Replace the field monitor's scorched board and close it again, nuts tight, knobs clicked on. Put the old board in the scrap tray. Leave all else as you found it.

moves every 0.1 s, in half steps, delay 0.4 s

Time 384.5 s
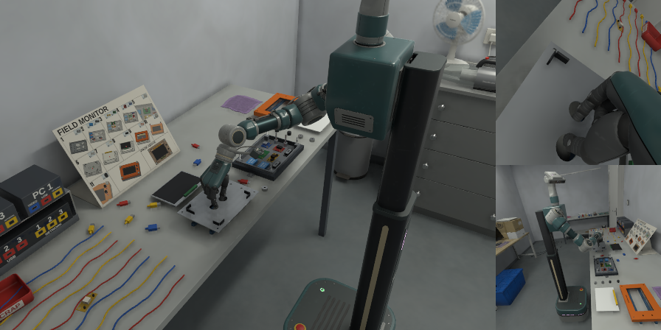C535 R469724510498600496444496417007t515531624i515561626m507545565r490542557l479541552e550673577

hold
hold
hold
R501504499501498499500
R501510499500498497500
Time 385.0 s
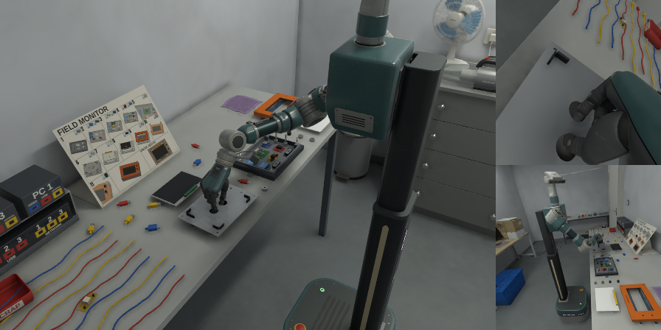C535 R469725509497600496444495417007t515531624i515561626m507545565r490542557l479541552e550674577

R501512499500498497500
R501510499
R501508499
R501506499
hold
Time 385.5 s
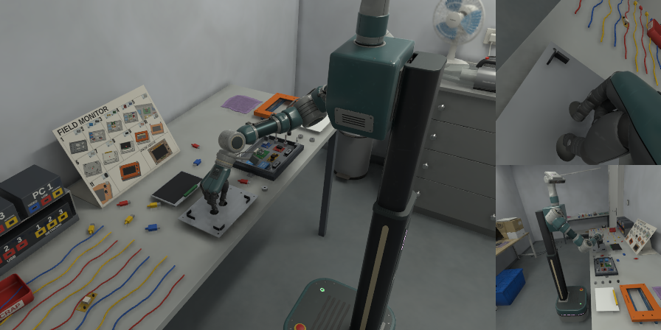C535 R469727510499600496445496416007t515531624i515561626m507545565r490542557l479541552e550674576

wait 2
R500500497
Rt500506499i501494498
Rt500502500i500498500
R501500499t500499500i500501500
Ri500501500
Rt500498500i500502500
Rt500498500i499502500
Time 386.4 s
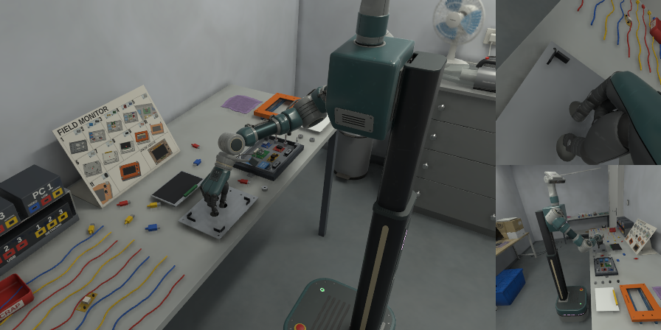C535 R469728510499600496445496416009t515529625i515563626m507545565r490542557l479541552e549674576

Rt500496500i499505500m500500501r500499501l500500501
Rt500498500m500498504r500499502l501498503
Rm500499504r500497504l500499505
Rm500498505r500499506
Ri500499499m500499504l500500503
Rr499501503
Rm500500502r500500502l500500502
Rm500501502r500500502
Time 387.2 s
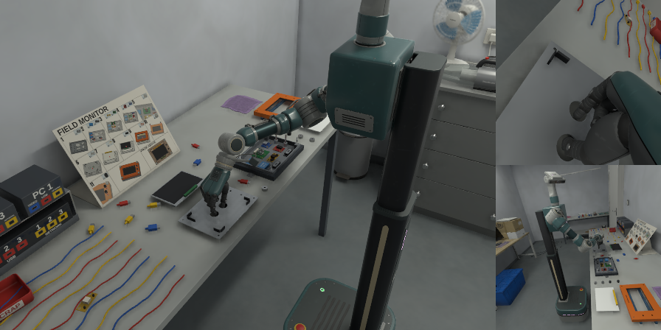C535 R469728510499600496445496416014t515526625i514568626m507543569r491540562l478539557e550674576

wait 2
R501466499500506500500i500501500m499501501l501500500
R503432500501516499500e498488523
R510410512501528499500
R522412529501538499500
R539436555500546500500
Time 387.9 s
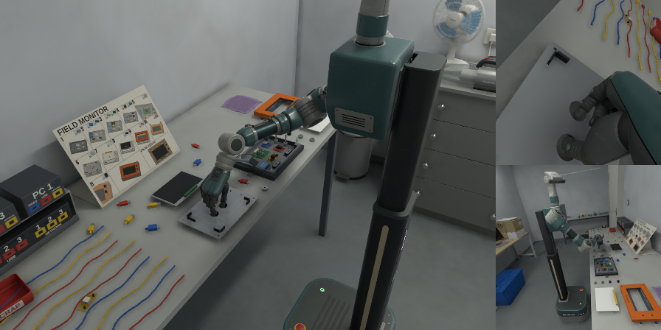C535 R469728510499600496445496417014t515526625i515567625m507543573r490540566l478539559e550674577

R552466579500550500500
R560488591501548499500
R560496594501544499500
R561500593501542499500
R561502593501542499500
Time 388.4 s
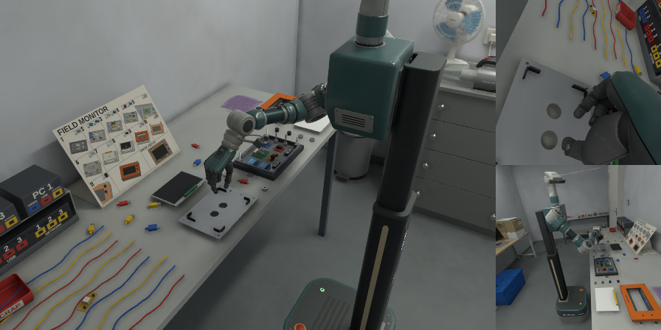C535 R476708521498600497419497442015t515526625i515568625m506544574r490541566l479539559e560674587

R560502591501540499500
R558502593501540499500
R560500591503540497500
R560500591503540497500
R560500591501540499500e583464528
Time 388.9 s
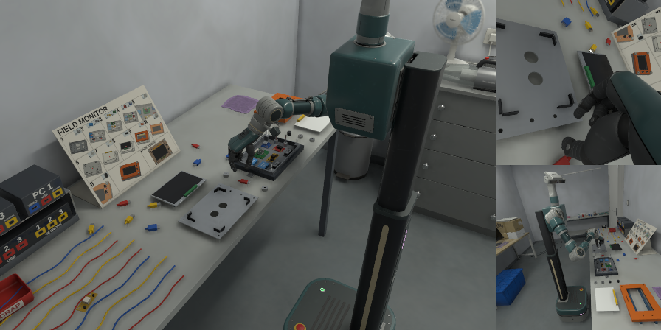C535 R491707544498600498403498474015t515526625i515568625m506544574r490541566l479539559e585674597

R558502593501540499500e582458527
R558508593501544499500e576460519
R555520584501546499500
R542544561501546499500
R525564537501542499500
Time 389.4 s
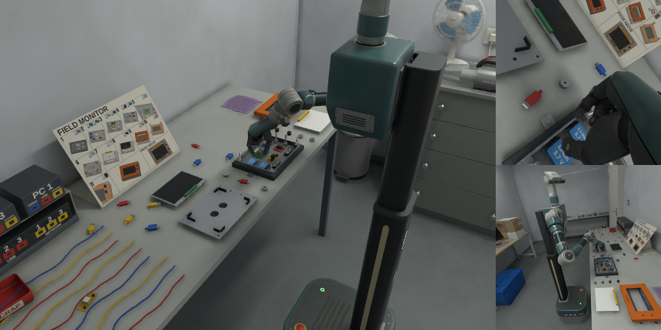C535 R508707572499600500401499515015t515526625i515568625m506544574r490541566l479539559e608667605

R513554518501528499500i500499500
R506530508501514499500
R501512501
hold
hold
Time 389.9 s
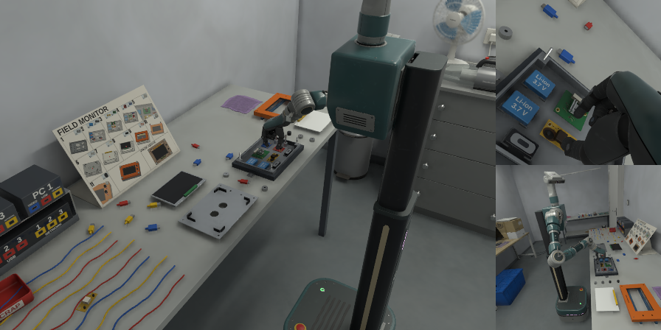C535 R518717587500600500412500548015t515526625i515568625m506544574r490540566l479539559e619666601

hold
R501510496
R501520496
R501522499
R501518499
R500514497
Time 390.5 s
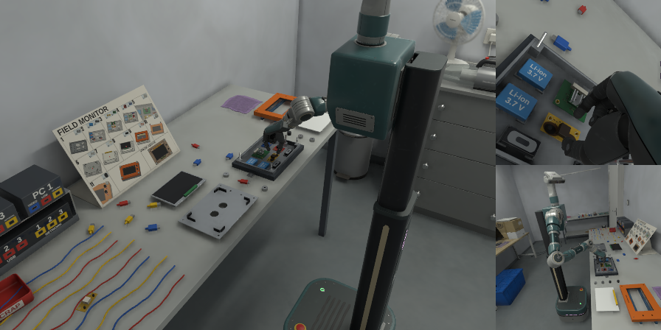C535 R518721588500600501414500551014t515526625i515568625m506544574r490540566l479539559e619667600

R500512497
hold
hold
R500500497
Rt500506500i500495500
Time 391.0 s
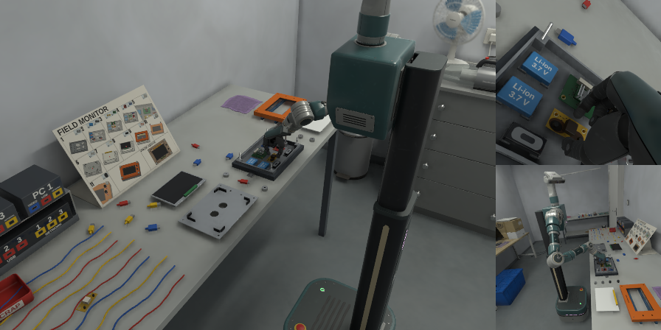C535 R518726588500600501414500551014t515526625i515568625m506544574r490540566l479539559e619669598

hold
Rt500506500i500495500
Rt500506500i500495500
Rt500505500i500495500
Rt500501500i501494500
Rt501505498i501495498
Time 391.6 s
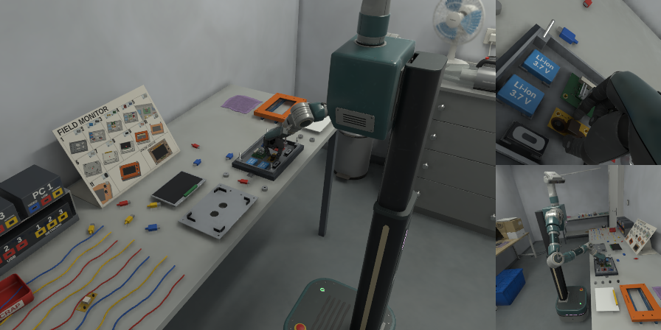C535 R518726588500600501414500551007t515531625i515564625m506544574r490540566l479539559e619669598

Rt501510497i501492497m500500498r500500498l500500498
Rt501514495i502489496m500500497r500500497
Rt501513496i502488496l501500497
Ri502487496m500500497r500500497
Rm500500497r500500497l501500498
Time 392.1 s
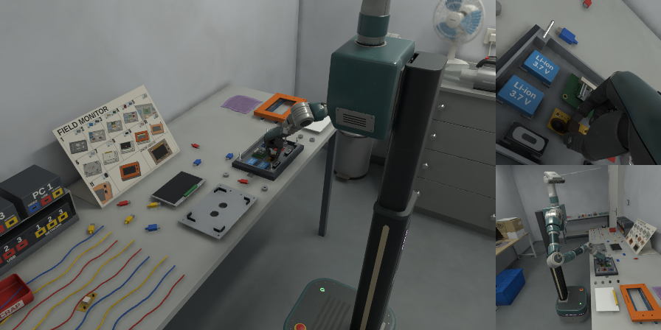C535 R518726588500600501414500551004t515534625i515561626m506544574r490540566l479539559e619669598

Rm500500497r500500497l500500498
hold
Rm500500497r500500497l500500498
R501498499
R501492499m500500497r500501497l500501498
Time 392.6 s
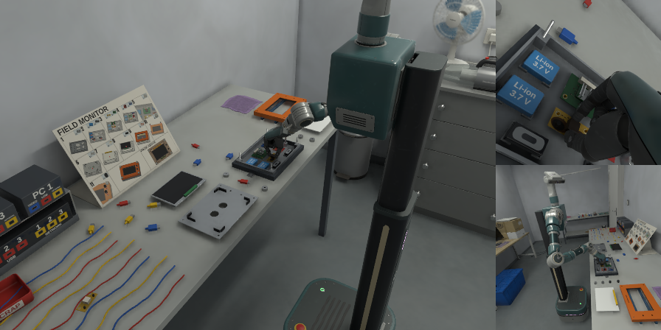C535 R518726588500600501414500551003t515535624i515561626m506544568r491540560l479540555e619669598

R500482497
R500470497m500500497l500501499
R500458497m500501498r499501499l500501499
R500446497
R500442497e498480523
R500442497r500502499e495480523
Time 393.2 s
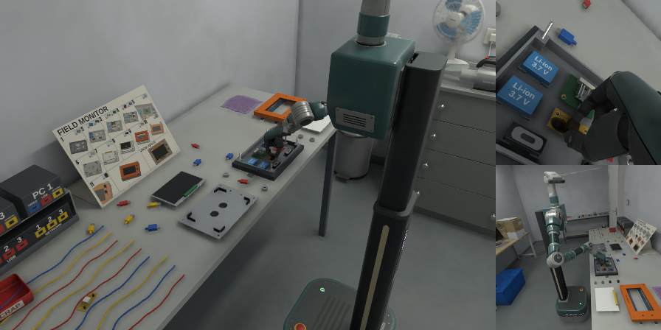C535 R518723588500600500414500551003t515535624i515561626m506544564r491541557l479541552e619668599

R500454497e498484517
R501472499
R501488499
hold
hold
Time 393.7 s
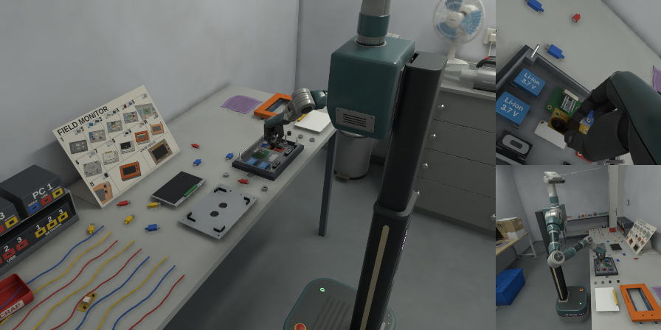C535 R518709588500600501414500551003t515535624i515561626m506545563r490543556l478541551e618664603

hold
B500502501
B502507505
R500498494 B504514510
B507522516
B509529522
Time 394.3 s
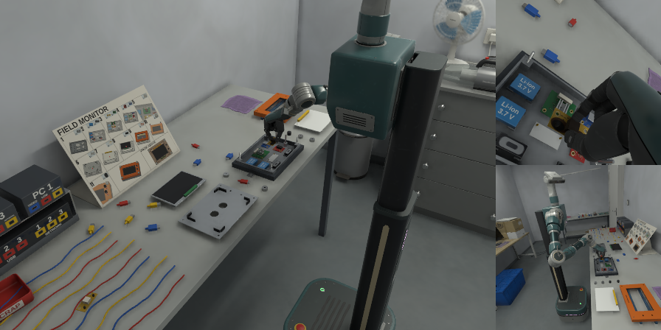C535 R518707588500600500414500551003t515535624i515561626m506545563r490543556l478541551e617664604

B511536527
B513543531
B514549535
B515554539
B516558543
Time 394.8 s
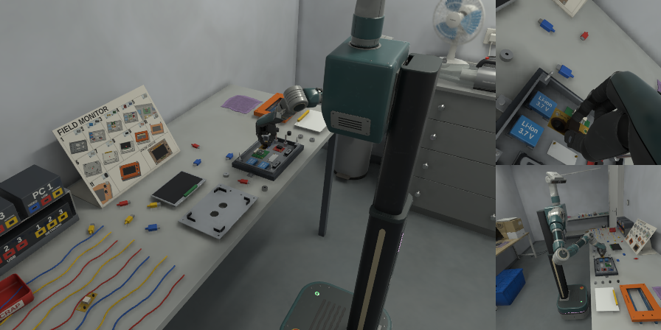C535 R503707574500600500411500545003t515535624i515561626m506545563r490543556l478541551e601664597

B517562546
B518565548
B519568550
B519570551
B519571552
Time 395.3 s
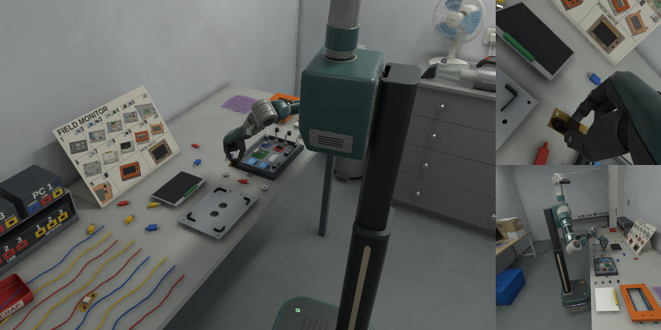C535 R476707544500600501406500534003t515535624i515561626m506545563r490543556l478541551e566664576

B519571552
B519570552
B518569550
B518566548
B517563546
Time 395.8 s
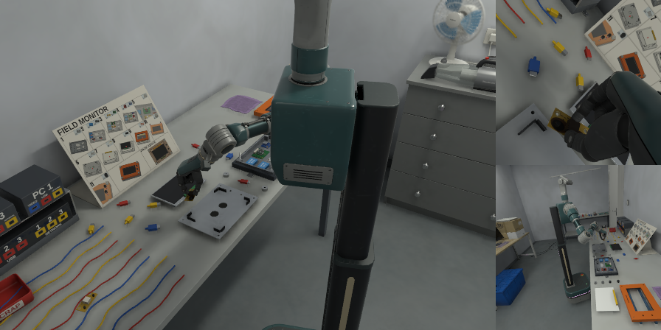C535 R440707490500600501401500513003t515535624i515561626m506545563r490543556l478541551e526664544

B516559544
B515554540
B514548536
B513542531
B511536527
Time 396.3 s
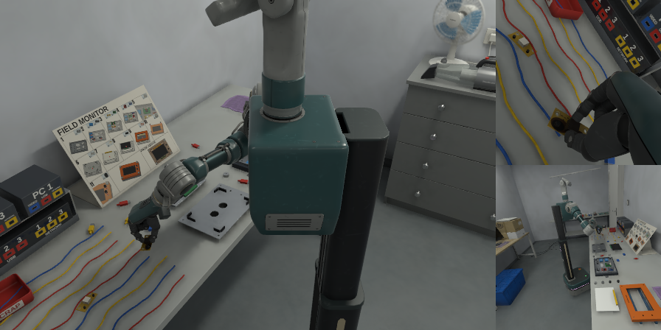C535 R421707443500600501400500497003t515535624i515561626m506545563r490543556l478541551e495664507

B509530522
B507523517
B505515511
B502507505
hold
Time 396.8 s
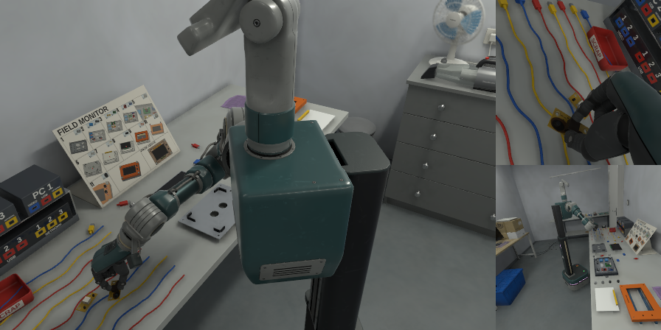C535 R412707407500600501401500485003t515535624i515561626m506545563r490543556l478541551e479664481

hold
hold
hold
R494500497
R461500507
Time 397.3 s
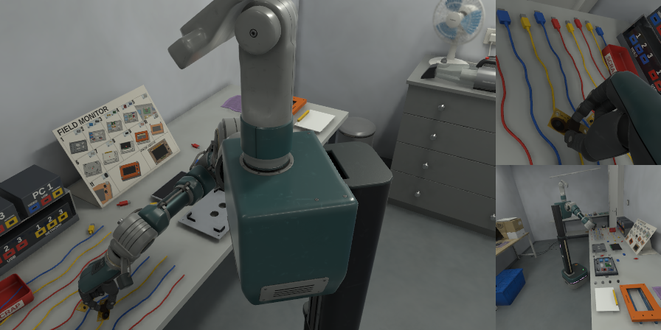C535 R411707399500600501402500483003t515535624i515561626m506545563r490543556l478541551e476663476

R424498517
R403498522500500503500
R402498523
R405498523
R404496520500500503500
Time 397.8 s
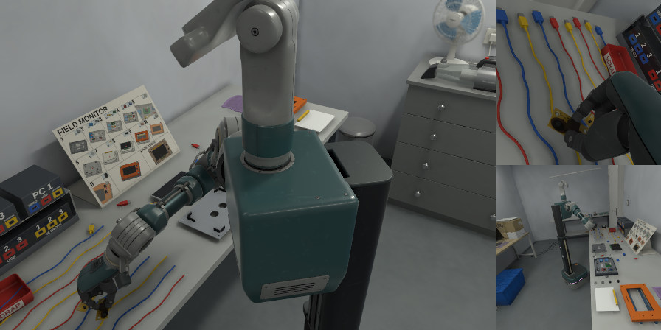C535 R405707400500600501402500483003t515535624i515561626m506545563r490543556l478541551e472663475

R404498520
R404498520499500504500
R403498522
R405498523
R406498522500502503500
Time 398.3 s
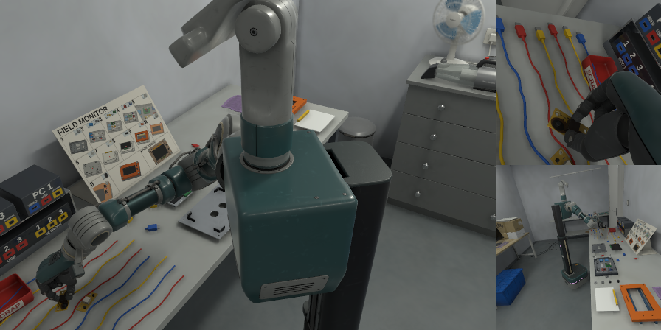C535 R376707407499600500402499482003t515535624i515561626m506545563r490543556l478541551e461663469

R404498520
R404502520500500503500
R410510520500500503500
R433532517500500506500
R458552510
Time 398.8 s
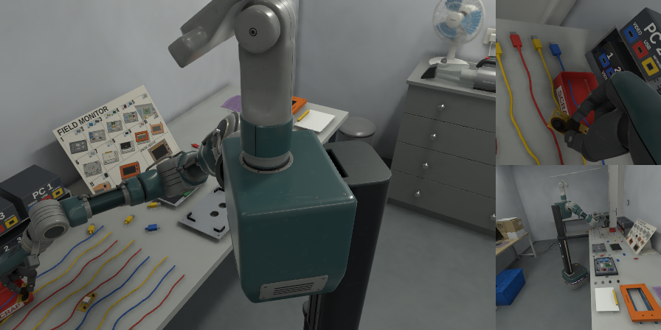C535 R353707412497600499401497483003t515535624i515561626m506545563r490543556l478541551e447661460

R480546504
R492524500
R500510500
hold
hold
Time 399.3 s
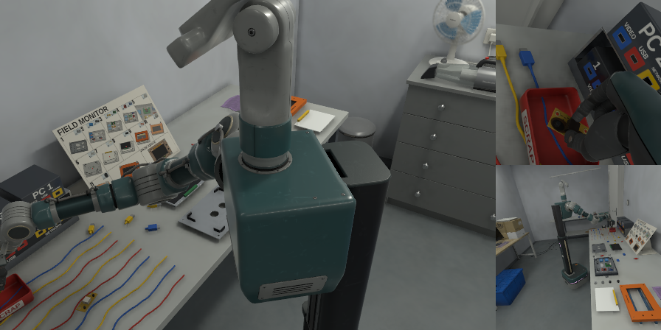C535 R333716416495600498402495483003t515535624i515561626m506545563r490543556l478541551e438660448

R503498497t501511497i502487495
R503500497
R503512497497500503500
R504526498497502506500
R504532498
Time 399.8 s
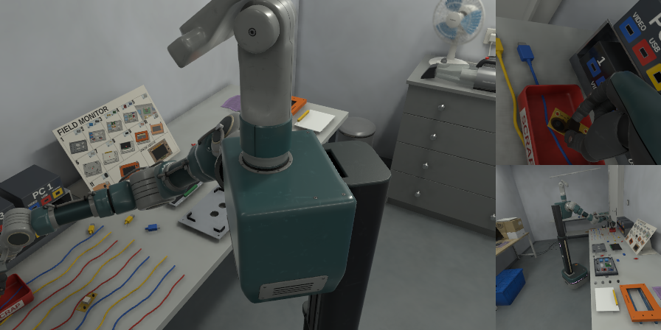C535 R333717416495600499402495483003t515535624i515561626m506545563r490543556l478541551e438660448

R501526499499500501500
R501522499
R503520500
R504516498
R504510498
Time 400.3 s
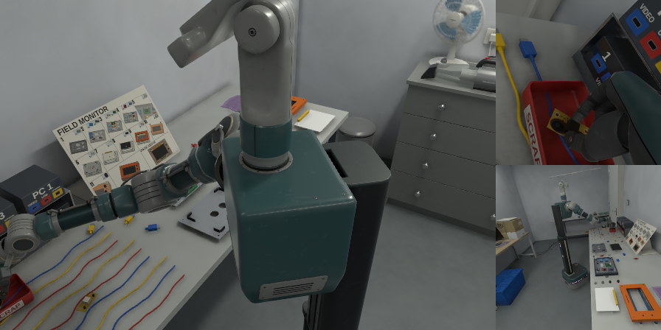C535 R333723416492600497402492484003t515534625i516560625m506545563r490543556l478541551e439662446

R503504497
hold
hold
R503498500
hold
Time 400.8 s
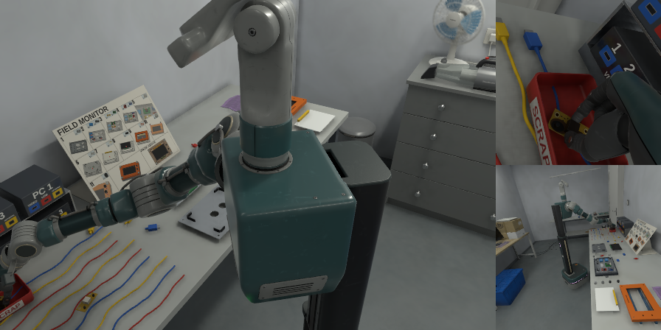C535 R333727416493600497402492484003t515534625i516560625m506545563r490543556l478541551e438663444

hold
R503498500
R504498501
Rt503512496i502489496
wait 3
Rt501506498i501494498
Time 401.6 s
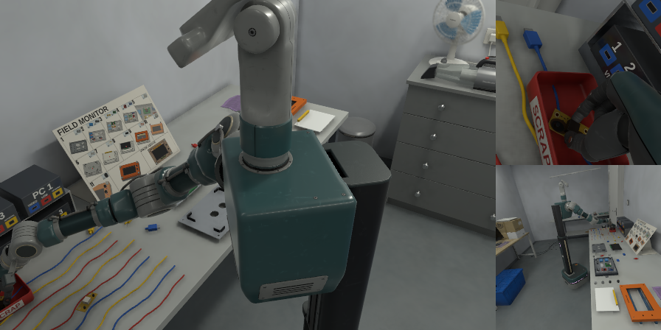C535 R333727417492600497402492484003t515534625i516560625m506545563r490543556l478541551e439663444

Rt499500500i500499500
Rt500499500i500501500
Rt500498500i500501500
Rt500498500i500502500
Rt500497500i500503500
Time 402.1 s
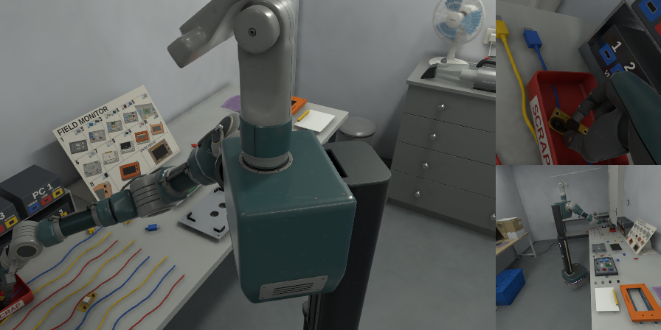C535 R333727417492600497402492484005t516533625i516561625m506545563r490543556l478541551e439663444

Rt500494500i500505500m500498503r500498504l500499502
Rt499493500i499503500m500499503r500499503l500498505
Rm500499507r500498507
Rt499496500m500500506r500500504
Rt500498500m500500504r500500504l501500502
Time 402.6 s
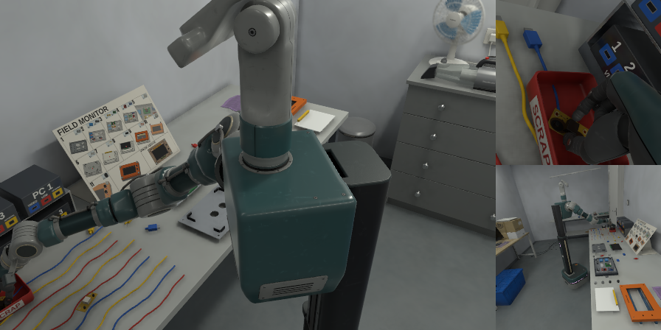C535 R333727417492600497402492484010t516530624i516565625m506545564r490543557l478541552e439663444

Rm500500502r500500502
Rm500500502r500500502l500500502
Rt500499500m500500502l500500502
Rt500501500m500500502r500499501
R503486500m500500502r500499501
R503464500e499488518
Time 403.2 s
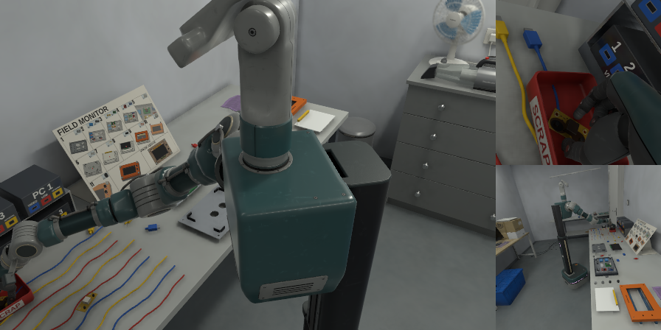C535 R333727417493600497402492484015t515525624i515567625m506543572r490541565l478539558e439663444

R503440500500502500500i500501500e498482526
R503426497500504500500r500500501
R518424498500508500500
R550432500501514499500
R579452503501518496500
R599476505501518496500
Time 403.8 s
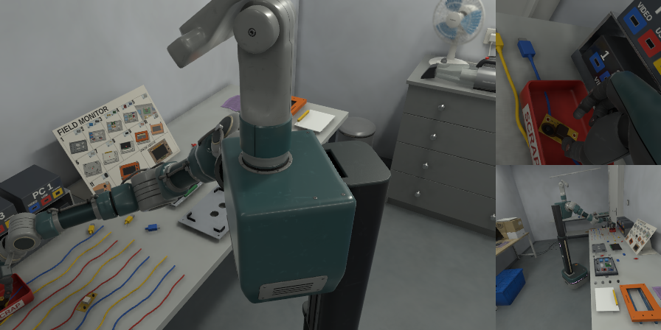C535 R333715417492600497401492486015t515526624i515568625m506543574r490540566l478539559e439660449

R611494505501516496500
R613500504501516496500e566504553
R611502505500516494500e563498550
R611502505498516496500
R608512505500516494500
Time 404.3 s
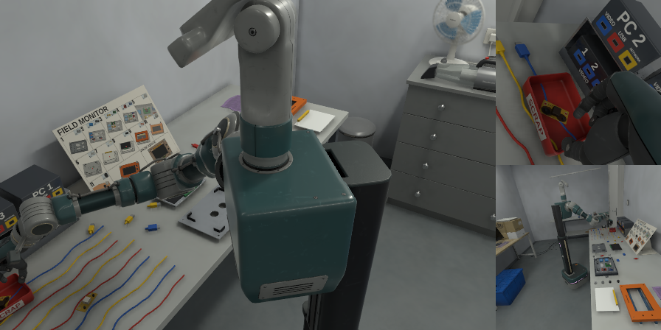C535 R353706418494600499400494499015t515526624i515568625m506543574r490540566l478539559e452662463

R603528503501518496500
R582552503501518496500
R552572502500518494500
R527568500500514494500
R513546498500508497500
